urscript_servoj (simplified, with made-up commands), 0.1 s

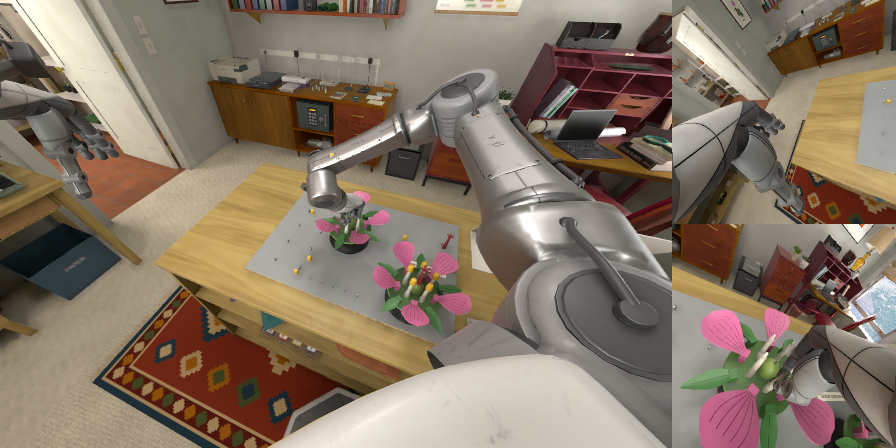R joints 86 53 -103 97 -114 88 -40, 590 -290 142, 1 -2 -100, 29 -96 2, 0, tips 17 40 133, 18 59 135, 7 48 68, -11 47 60. L joints 79 65 -45 129 73 -99 76, 587 193 483, 0 0 -100, -100 0 0, 104, tips 9 10 133, 25 -112 135, 6 -113 135, -11 -113 131. Torso joints 836. Base. Head -25 47. Camera 128 -32 694, 62 -29 -73, -42 -91 0
right: servoj([1.5063, 0.9299, -1.8058, 1.6984, -1.9871, 1.5309, -0.6961])
right: rq_move(255)
right: set_thumb([0.017, 0.040, 0.133])
right: set_index([0.018, 0.059, 0.135])
right: set_middle([0.007, 0.048, 0.068])
right: set_ring([-0.011, 0.047, 0.060])
left: servoj([1.3716, 1.1421, -0.7799, 2.2522, 1.2819, -1.7309, 1.3222])
left: rq_move(0)
left: set_thumb([0.009, 0.010, 0.133])
left: set_index([0.025, -0.112, 0.135])
left: set_middle([0.006, -0.113, 0.135])
left: set_ring([-0.011, -0.113, 0.131])
set_torso([0.836])
set_base([0.000, 0.000, 0.0000])
set_head([-0.4322, 0.8180])

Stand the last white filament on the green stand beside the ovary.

right: servoj([1.4920, 0.9220, -1.8099, 1.6882, -1.9945, 1.5212, -0.6936])
right: set_thumb([0.020, 0.069, 0.121])
right: set_index([0.023, 0.031, 0.121])
left: servoj([1.3728, 1.1394, -0.7817, 2.2484, 1.2810, -1.7313, 1.3207])
set_base([0.000, 0.000, -0.0002])
